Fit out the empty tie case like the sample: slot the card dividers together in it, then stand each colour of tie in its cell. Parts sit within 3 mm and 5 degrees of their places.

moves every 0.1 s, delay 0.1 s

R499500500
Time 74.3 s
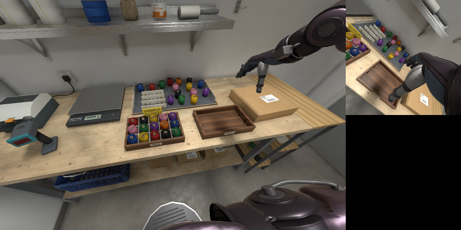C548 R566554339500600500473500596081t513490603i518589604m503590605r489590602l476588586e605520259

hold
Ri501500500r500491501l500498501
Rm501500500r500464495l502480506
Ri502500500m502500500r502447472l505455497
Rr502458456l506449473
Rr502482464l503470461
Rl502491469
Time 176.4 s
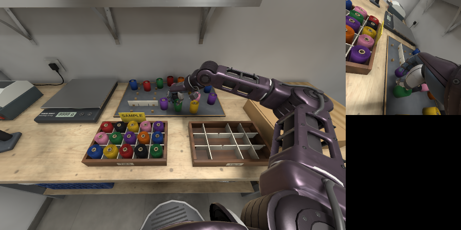C548 R500588353491599506415489551016t513525604i520554605m505554605r492534555l482533550e583553308

R465500530501519499500
R467500527501519500500
R469500522501519500500
R471500518500518499500
R473500513500518499500e464471507
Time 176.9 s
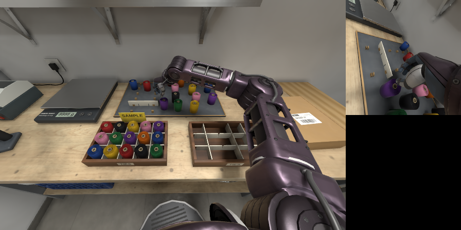C548 R482588370493599508437490577016t513525604i520554605m505554605r492534555l482533550e560552319

R474501508501519500500e464469505
R477498504501519500500e467486503
R478500500500518500500
R479500499500518500500
R479501498500518500500
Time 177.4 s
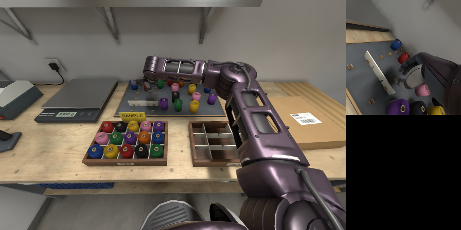C548 R469588374497600509467490594016t513525604i520554605m505554605r492534555l482533550e541544322

R479503497500518499500e464496497
R481507498499517499500e464495495
R486513498500512500500e475501496
R491518498500506500500
R496516499500503500500
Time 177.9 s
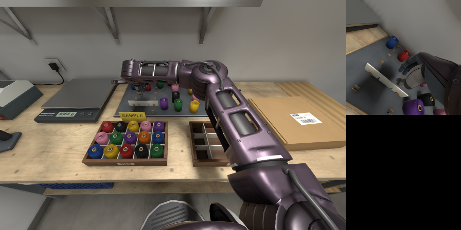C548 R459591374500600509497491600016t513525604i520554605m505554605r492534555l482533550e524543321

R499510499
R500506498
R500503499
hold
R499500499
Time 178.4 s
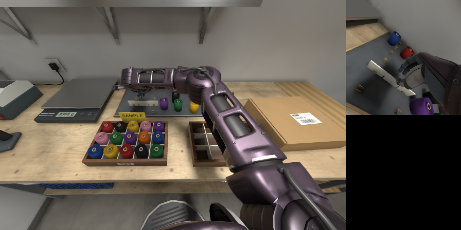C548 R458597374500600508500492600016t513525604i520554605m505554605r492534555l482533550e522546321

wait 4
R500499498
hold
hold
hold
R500505498
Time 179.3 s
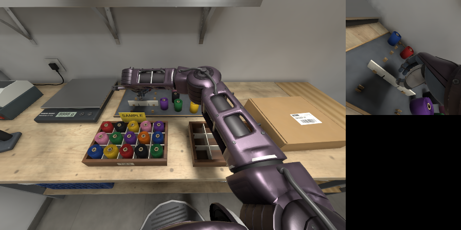C548 R458597374500600508499492600016t513525604i520554605m505554605r492534555l482533550e522546321

R500511498
R500515499
R500516499
R500513499
R500511498
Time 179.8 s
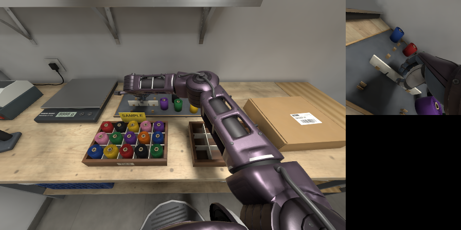C548 R459604374500600508499492600016t513525604i520554605m505554605r492534555l482533550e522550321

R499506498
R499502499
hold
hold
Rt500504500i500495500m500496500
hold
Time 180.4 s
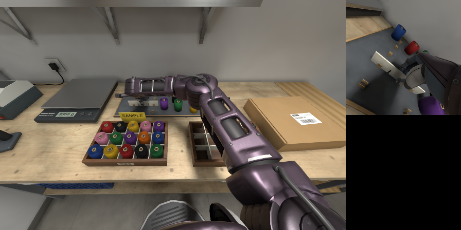C548 R459606374500600508499492600016t513526604i520554605m505554605r492534555l482533550e521552321

Rt500504500i500495500m500496500
Rt500504500i500495500m500496500
Ri500495500m500496500
Rt500504500i500494500m500496500
Rt500504500m500495500
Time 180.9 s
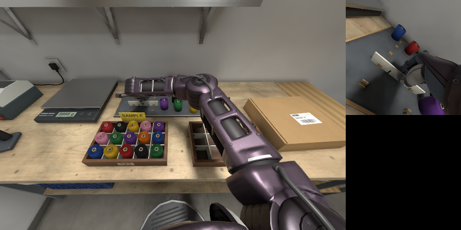C548 R459606374500600508499492600003t513531604i520546606m505548605r492534555l482533550e521552321

Rt500499500i499499499m500495500
Rt500507498i498494498m500498499
Rt502520491i497489495m499493495r500501498l500500498
Rt504531484i496485493m499489492r500500497l501500498
Rt505532481i495484492m499488492
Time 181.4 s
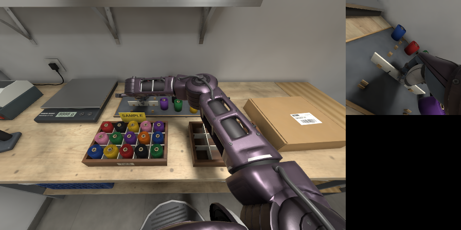C548 R459606374500600508500492600000t513532604i520543606m505543604r492534554l482533549e521552321

Rr500500498l501501498
Rt505530482i495483491r500500498
R500497498t504529483r500500498l500500498
R499488498r500500498l500500498
R499477499e502485499
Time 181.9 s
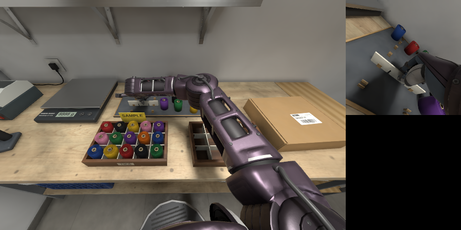C548 R459606373500600508500492600000t513535603i520544606m505544604r492534551l482533546e522551321

R500465498r500500498l500500498e502479499
R502459497500498500500e507473498
R512464491500493500500e524474500
R525473483500488500500e543477501
R534485477500484500500r500501499l500501499
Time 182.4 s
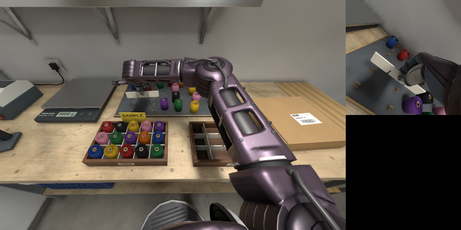C548 R463588371500600509492491599000t513534603i520544606m505544604r492534548l482533544e527540321

R537495475500482500500
R538499474500481500500
R537500474499481500500
R538500473499481500500r499501500l500501500
R537500473500481500500
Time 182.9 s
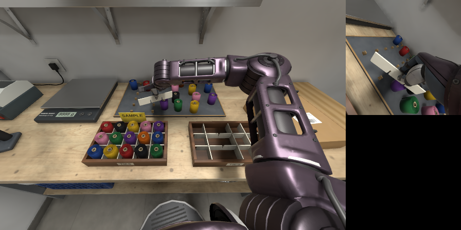C548 R482585358496600508460491591000t513534603i520544606m505544604r492535547l482534543e557537318

R538500473500481500500e551503477
R537500474499481500500
R537500473499481500500
R538501474500481500500
R538501474500481499500
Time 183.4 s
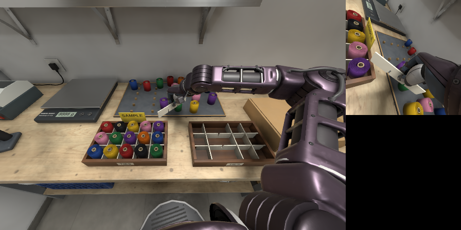C548 R502585344493600507431490572000t513534603i520544606m505544604r491535547l481535543e583540306

R538500474499481499500
R538500474499481500500
R538500474499480500500
R538501474500480500500
R538501474500481499500t503528484i495482491r500501499
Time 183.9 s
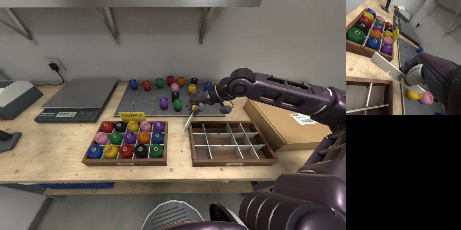C548 R523585330491600504410490543000t513534603i520544606m505544604r491535547l481535543e602547286

R537500475499481499500
R537500475499481500500
R536502476499481500500
R534504477499482499500
R526510482499487499500
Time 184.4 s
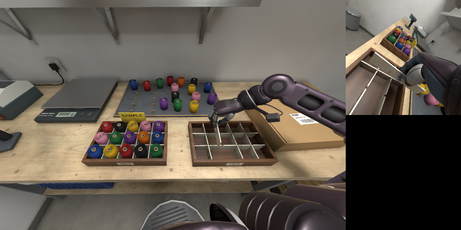C548 R543586317490600501401490510000t512534603i520543606m505544604r491536547l481535543e611554268

R517515488499491500500
R508514495
R502510499500498499500
R500507500
R499505500
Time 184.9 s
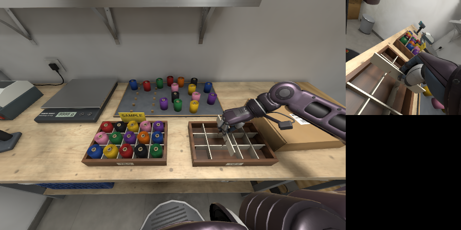C548 R549592312490600500400490498000t512534603i520543606m505544604r491536547l481535543e613556261

R499503500
R499502500
hold
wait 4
R498500501
hold
